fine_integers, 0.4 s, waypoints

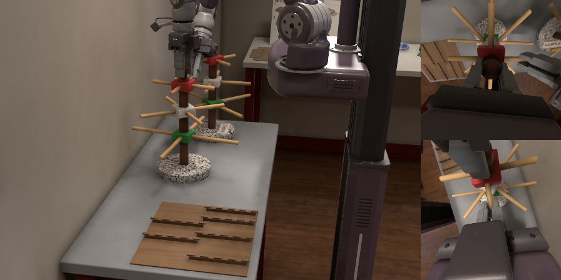R 398 -105 299, 8 57 -82, 99 -14 0, 11. L 408 -25 333, 0 0 -100, -32 -95 0, 36. Base. Camera 70 1538 763, 15 -91 -38, -99 -17 1
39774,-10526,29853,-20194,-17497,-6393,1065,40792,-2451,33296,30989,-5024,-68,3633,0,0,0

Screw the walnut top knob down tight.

39725,-10513,29780,-20202,-17545,-6318,0,40832,-2479,33315,31460,-43,-10,4633,-7,20,0
